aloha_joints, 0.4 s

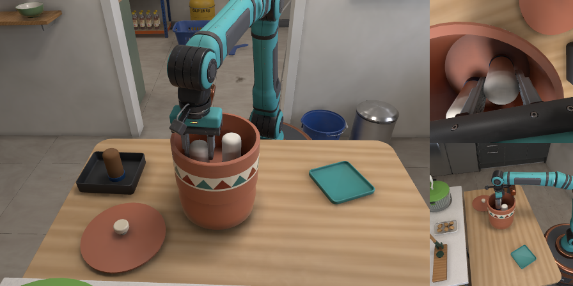R joints 28 11 83 0 86 167, 683 -334 197, 0 0 -100, -26 -96 0, 46. Camera 1308 -346 705, -79 7 -61, 11 99 -3
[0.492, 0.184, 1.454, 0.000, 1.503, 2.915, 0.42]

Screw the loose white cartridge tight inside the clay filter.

[0.492, 0.185, 1.454, 0.001, 1.503, 2.919, 0.52]
